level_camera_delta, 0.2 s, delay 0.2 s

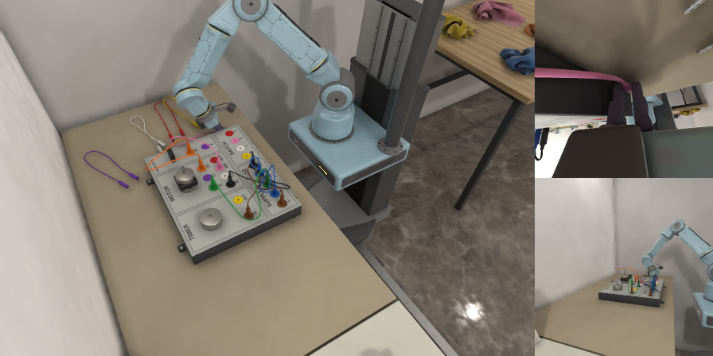R -172 896 1025, 45 89 8, -17 0 99, 10. Base. Camera 918, -1 74 67, 100 2 0

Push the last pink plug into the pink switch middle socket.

R502479501500505503490 B500500500
